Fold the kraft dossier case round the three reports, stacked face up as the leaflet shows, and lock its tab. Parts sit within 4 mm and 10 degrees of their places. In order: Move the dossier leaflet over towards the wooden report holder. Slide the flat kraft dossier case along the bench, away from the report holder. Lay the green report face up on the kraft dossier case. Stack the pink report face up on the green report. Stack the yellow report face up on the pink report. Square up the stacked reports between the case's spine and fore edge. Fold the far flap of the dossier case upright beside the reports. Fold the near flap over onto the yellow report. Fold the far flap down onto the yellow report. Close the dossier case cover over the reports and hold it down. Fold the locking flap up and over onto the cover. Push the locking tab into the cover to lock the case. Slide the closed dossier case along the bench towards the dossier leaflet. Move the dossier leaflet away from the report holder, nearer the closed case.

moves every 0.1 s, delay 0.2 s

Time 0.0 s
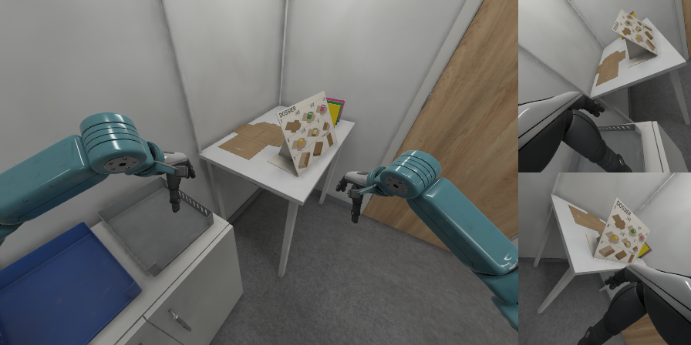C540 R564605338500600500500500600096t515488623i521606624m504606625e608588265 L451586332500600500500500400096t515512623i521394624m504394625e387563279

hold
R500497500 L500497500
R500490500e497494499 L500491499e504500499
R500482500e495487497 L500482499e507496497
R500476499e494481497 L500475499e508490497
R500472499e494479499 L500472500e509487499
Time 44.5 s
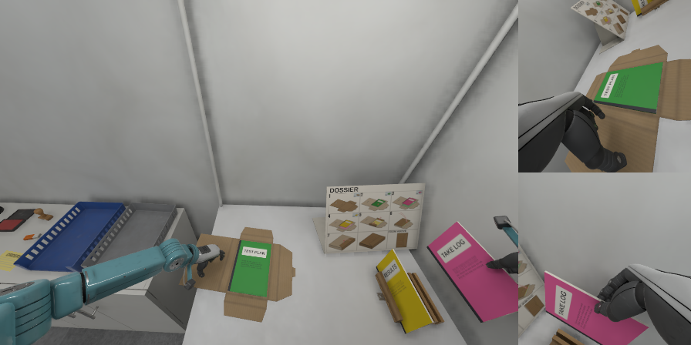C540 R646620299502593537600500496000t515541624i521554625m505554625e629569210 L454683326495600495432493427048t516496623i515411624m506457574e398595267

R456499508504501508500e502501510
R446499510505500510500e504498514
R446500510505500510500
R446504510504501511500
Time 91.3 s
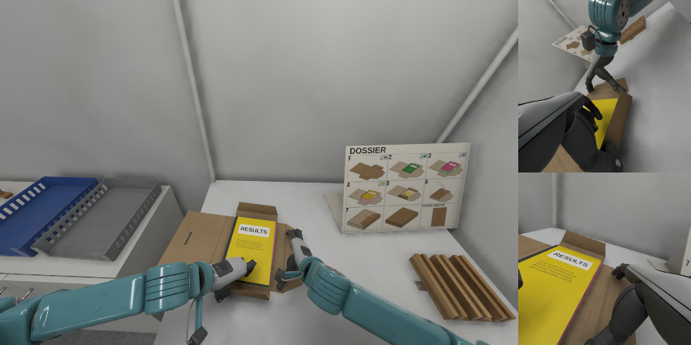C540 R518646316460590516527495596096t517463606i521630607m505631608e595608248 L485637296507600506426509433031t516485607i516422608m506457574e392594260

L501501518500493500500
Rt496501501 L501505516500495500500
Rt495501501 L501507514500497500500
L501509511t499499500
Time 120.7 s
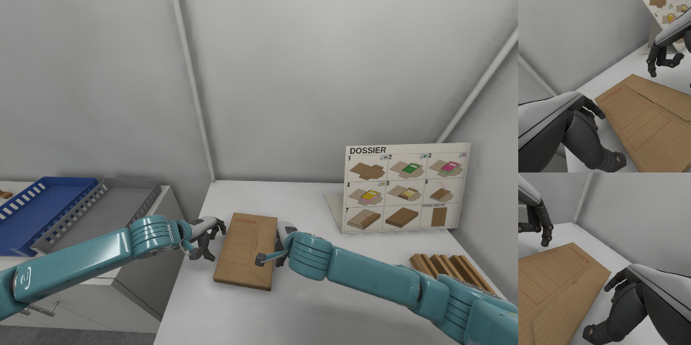C540 R514632317484599504511498599047t515504623i515589624m506544574e588599271 L467632322530595494478501402047t515496623i515411624m506457574e385584263

R499519500 L500521502
R497515501 L503516500
R495509501 L505510499
R495504501 L506504499
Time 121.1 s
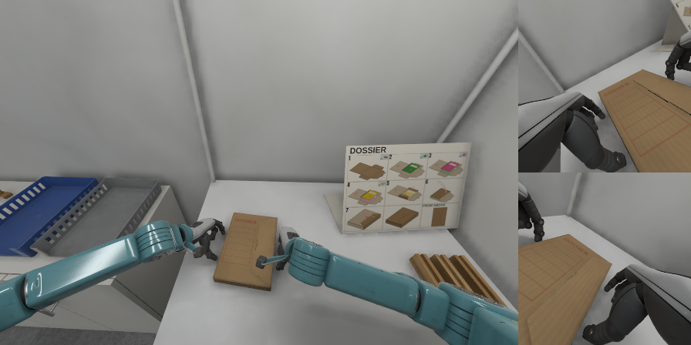C540 R515639317483599503515499599047t515504623i515589624m506544574e589601268 L467640324534594496486501401047t515496623i515411624m506457574e386587261

R495501500 L505501499
R498500502 L505500501
R503500505t498500500 L506500504t499500500
R508500510t499500500 L509500508
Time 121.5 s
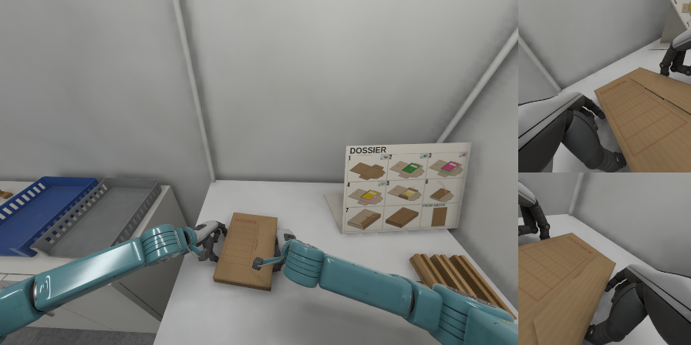C540 R513641317483599504515499599047t515504623i515589624m506544574e587602268 L469641324534594496486501401047t514496623i515411624m506457574e388589261

R512500514t500501500 L513500513500499500500
R516500519500499500500 L517500518
R521500524500498500500t499501500i501500500 L521500522500499500500i500499500e522504520
R524500528t502500500 L524500525500498500500
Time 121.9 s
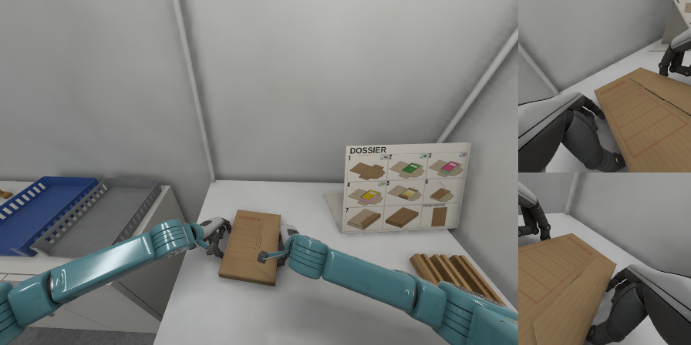C540 R516641321483599504515499599047t513504623i515589624m506544574e589600268 L472641327534594496486501401047t513496623i515411624m506457574e392591264

R525500530500498501500e516485505 L525500527t501499499
R526500530 L526500527500498500500
R526499530500498500500t499500500 L526500527
R526499530t499500500i500501500 L527499527501498500500t503500500
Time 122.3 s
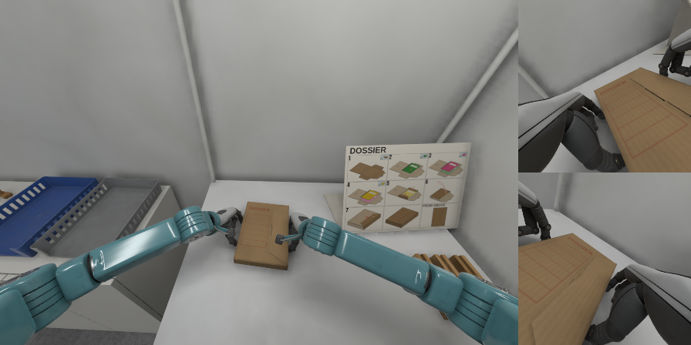C540 R526641334483598503512499599047t514504623i515589624m506544574e595596270 L483642339534594497488501401047t513496623i515411624m506457574e402593272

R526500530501498500500 L526500528i501499500
R526500530t501500500 L526500527500498500500t504500500
R524500528500498500500t499500500 L525499526500498500500t502500500
R522499525t501500500 L522499523
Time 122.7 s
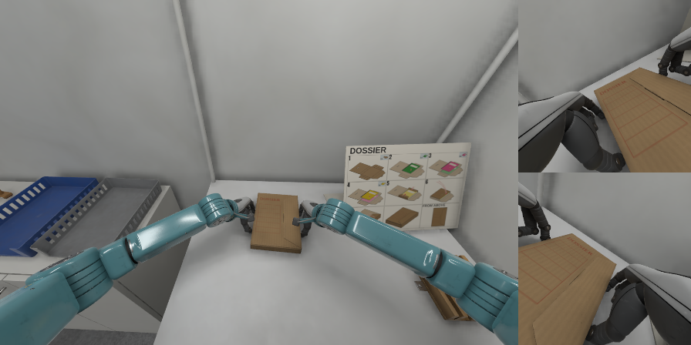C540 R537641346483598503510499600047t513505623i515589624m506544574e599591272 L494642350534594498490501400047t514496623i515411624m506457574e416593280

R519500521t501500500i501500500 L519499520501499500500
R514500517501499500500t502499500 L515500515
R509500512t499500500 L510500510500499500500t500500501
R507499506 L504499506t499500501
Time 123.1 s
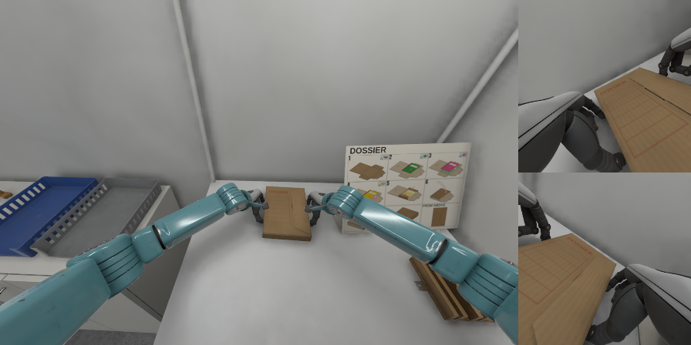C540 R545641355483598502508500600047t513505623i515590624m506544574e600587274 L502641359534594498492501400047t514495622i515410624m506457574e429591286

R507498502 L498499503t498500501i500500501
R508494500t503500500e507493500 L494494501t500499500
R506486500 L493487501t501500500i500501500e489494503
R504478500t502500500i499500500 L494478501t502500500e488491505
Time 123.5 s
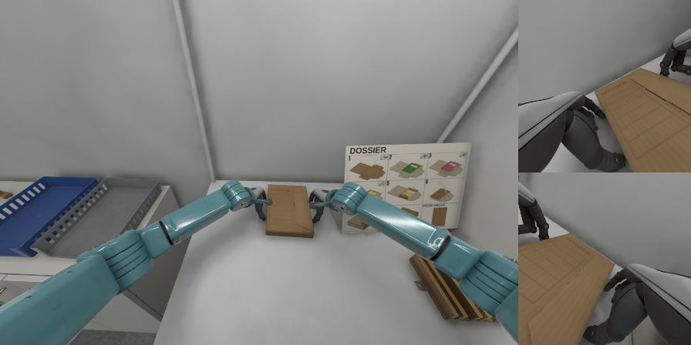C540 R549641359483598502507499600047t513504623i516589624m506544574e600586275 L504641362534594498493501400048t513496624i515410624m506457574e433590288

R503472499 L497471500e490490505
R501473499 L498473500e493491504
R500481500 L500481500e496494503
R500490500 L499491500500500500500e498497502
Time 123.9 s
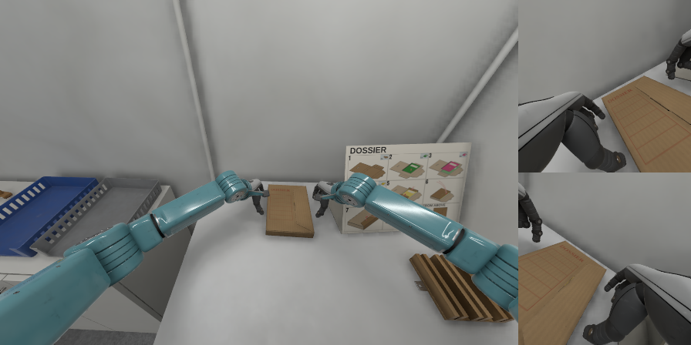C540 R551631359483598503507499600047t515504623i515590624m506544574e604582275 L502631362534594498493501400047t515496624i515411624m506457574e429587289

R500497500 L500497500e499499500
L500499500e499499500
hold
hold
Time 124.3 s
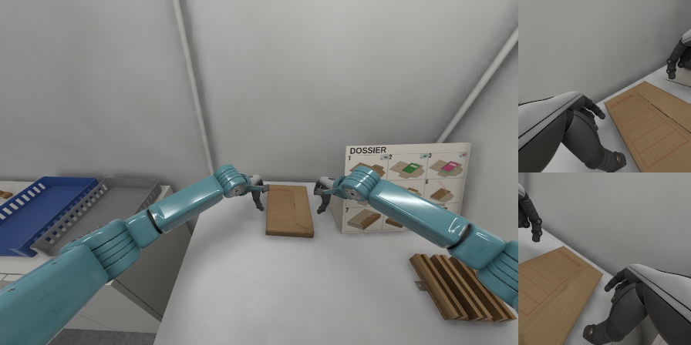C540 R551627359483598503507499600047t515504623i515589624m506544574e605580276 L502627362534594498493501400047t515496624i515411624m506457574e428585290

hold
Rt500498500i501502501m500500504
Rt500493501i503508501m499501520
Rt500488501i505511501m498522542
Rt500487500i505510500m498555544
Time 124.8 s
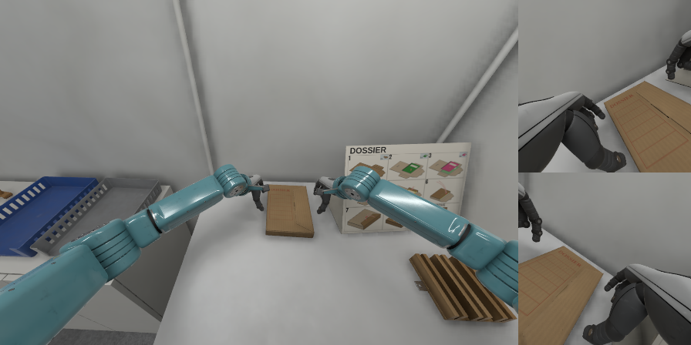C540 R551627359483598502507499600049t515503623i515591625m506543577e605580276 L502627362534594498493501400047t515496624i515411624m506457574e428585290

Rt500491499i503507500m499553528
Ri502505499m500538508
Rm500518500
hold
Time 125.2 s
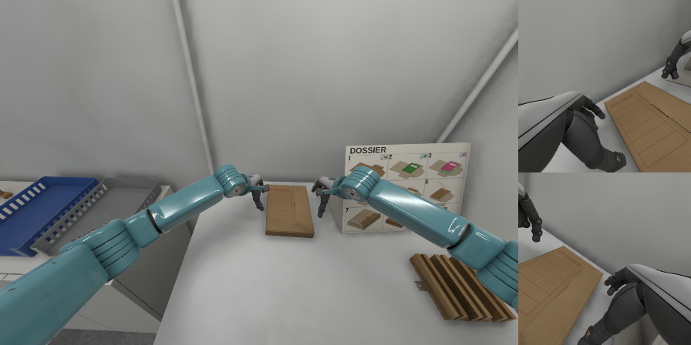C540 R551627359483598502507499600095t515489623i521605625m504594626e605580276 L502627362534594498493501400047t515496624i515411624m506457574e428585290

R500496500t500502501i500497501m500497499 L499497499
R500478497499498497500t500508501i500491501m500489499 L492484494500500501500
R500458494499497494500t500511501i500488501m500488500 L483470489501501503500
R500447492499496493500t500513501i500489500m500488501 L472471481501503505500
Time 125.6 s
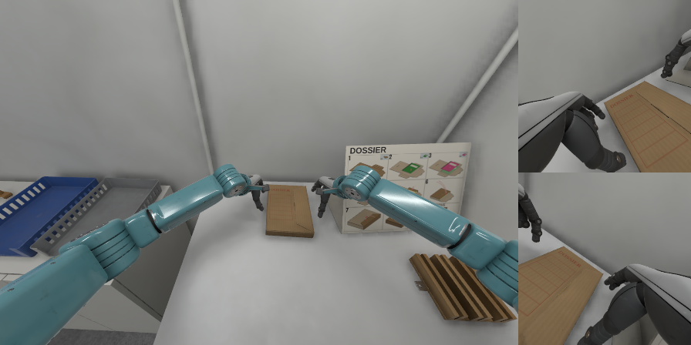C540 R551627359483598502507499600096t515489623i521605625m504604625e605579276 L502627362534594498493501400047t515496624i515411624m506457574e427585290

R501447491499496493500i500490499m500487500 L465480474501504506500
R503448492499495492500i500490500m500488500 L461486471500504507500
R507449493499495492500t500503498i500489500m500489500e504472509 L460487470500504508500e460489487
R516451495498495492500t500507499i500495500m500495500 L459487470500504508500
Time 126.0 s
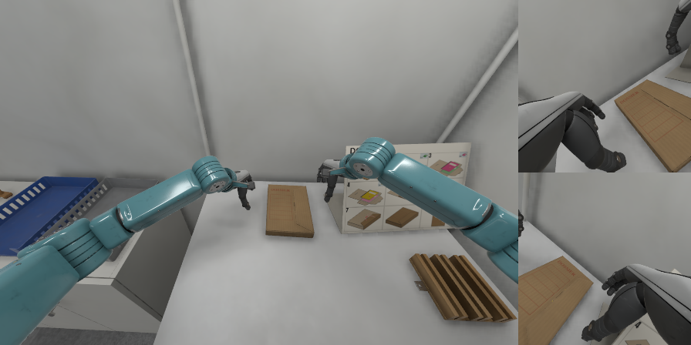C540 R552605355493600501501500600068t515504626i521588625m504585625e607571279 L489616353527596499489502401047t515496624i515411624m506457574e415582288

R526456498498495491500t500510500i500495500m500496500 L459488470500504508500
R535463501499495491500t500501500i500499500m500499500 L460488471500504508500
R541470503499495491500t500508499i500492499m500495499 L460488471500504507500
R545473504499496492500t500501500i500498500m500499500 L459487471500504507500
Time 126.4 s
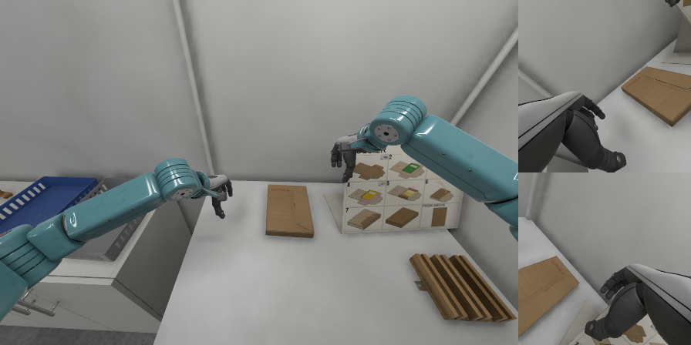C540 R559587353504600499495501600054t515510624i521580625m504578625e609560281 L474611342518598499484502401047t515496624i515411624m506457574e399578282

R546474504499496491500t500505500m500501500 L459488470500504508500
R546477506499495491500t501510499i500495499m500498499 L460488470501503508500
R546479510499494490500t500503500i500501500m500501500 L463489472500503507500
R546484517499494489500 L476493483500502505500
